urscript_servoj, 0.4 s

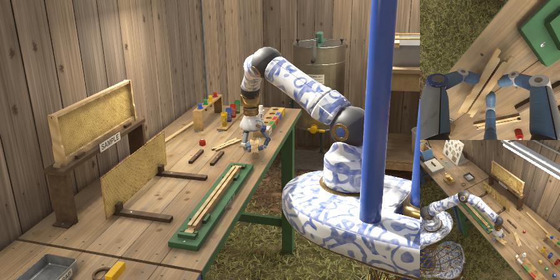R joints 8 60 -36 74 36 58 -82, 565 -265 36, -1 0 -100, 83 55 -1, 32, tips 0 -28 133, 18 12 131, -19 13 131. Torso joints 576. Base. Camera -415 1164 726, 60 -72 -35, -78 -62 -6
servoj([0.1309, 1.0534, -0.6220, 1.2837, 0.6321, 1.0080, -1.4328])
rq_move(197)
set_thumb([0.000, -0.028, 0.133])
set_index([0.018, 0.012, 0.131])
set_middle([-0.019, 0.013, 0.131])
set_torso([0.576])
set_base([0.000, 0.000, 0.0000])

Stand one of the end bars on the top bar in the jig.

servoj([0.0285, 0.9690, -0.6582, 1.3369, 0.4666, 1.0770, -1.5321])
rq_move(224)
set_thumb([0.000, -0.023, 0.130])
set_index([0.017, 0.006, 0.130])
set_middle([-0.018, 0.009, 0.130])
